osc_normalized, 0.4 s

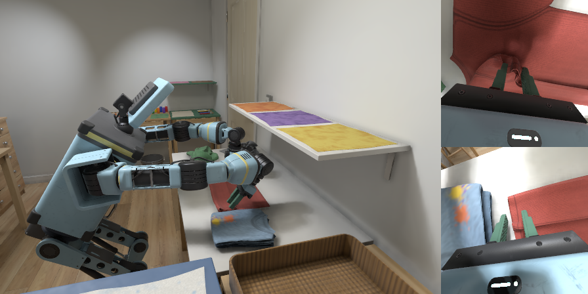R 564 -253 35, -61 4 -79, 6 100 1, 30. L 644 33 40, -14 2 -99, -12 -99 0, 30. Base. Camera 317 -1131 598, 21 92 -33, 97 -23 -1

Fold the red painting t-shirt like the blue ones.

[0.014, -0.003, 0.010, -0.006, -0.033, -0.007, 0.45, 0.008, 0.000, 0.010, -0.004, -0.025, -0.014, 0.46, 0.000, 0.000, 0.000]
